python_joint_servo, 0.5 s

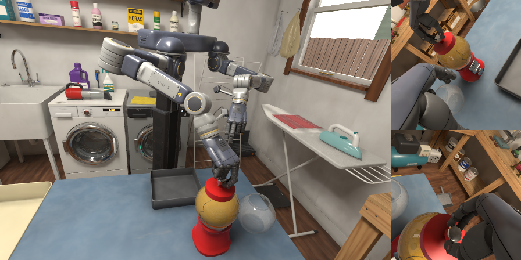R joints 80 99 -107 91 81 -38 28, 531 -443 1087, 0 0 -100, 99 -15 0, 21, tips 15 27 124, 24 62 125, 5 64 125, -10 43 56, -22 42 51. L joints -5 80 -82 82 65 -61 20, 431 -206 1106, 0 0 -100, -38 93 0, 96, tips 15 12 123, 23 -106 124, 6 -106 125, -10 -40 67, -21 -39 59. Torso joints 716. Base. Camera 713 -892 1468, -50 75 -43, 81 58 9
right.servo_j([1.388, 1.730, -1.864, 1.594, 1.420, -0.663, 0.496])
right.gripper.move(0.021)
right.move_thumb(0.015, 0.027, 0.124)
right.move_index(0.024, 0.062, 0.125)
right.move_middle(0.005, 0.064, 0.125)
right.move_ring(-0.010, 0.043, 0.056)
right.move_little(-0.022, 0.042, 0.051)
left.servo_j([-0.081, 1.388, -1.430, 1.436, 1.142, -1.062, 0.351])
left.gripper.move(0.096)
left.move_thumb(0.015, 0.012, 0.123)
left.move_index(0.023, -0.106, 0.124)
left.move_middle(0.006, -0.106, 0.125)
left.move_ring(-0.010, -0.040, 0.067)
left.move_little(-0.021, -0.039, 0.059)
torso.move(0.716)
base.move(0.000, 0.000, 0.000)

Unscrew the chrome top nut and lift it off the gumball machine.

right.servo_j([1.372, 1.402, -1.482, 1.285, 1.799, -1.074, -0.726])
right.gripper.move(0.006)
right.move_thumb(0.016, 0.048, 0.118)
right.move_index(0.022, 0.051, 0.121)
right.move_middle(0.006, 0.055, 0.122)
right.move_ring(-0.011, 0.043, 0.056)
right.move_little(-0.021, 0.041, 0.051)
left.servo_j([-0.082, 1.383, -1.431, 1.432, 1.138, -1.060, 0.348])
left.move_middle(0.005, -0.106, 0.125)
left.move_ring(-0.010, -0.040, 0.066)
torso.move(0.718)
